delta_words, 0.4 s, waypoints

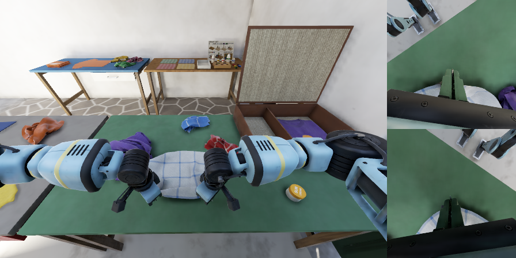R 63 511 196, -1 100 -1, -71 -1 -70, 2. L -157 514 193, 1 100 -1, -72 1 69, 2. Base. Head 0 41. Camera 1376, 0 66 75, 100 0 0

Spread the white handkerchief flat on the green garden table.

R down 33 near 38 ccw 1 open 3 L down 33 near 38 tipaway 0 E500500
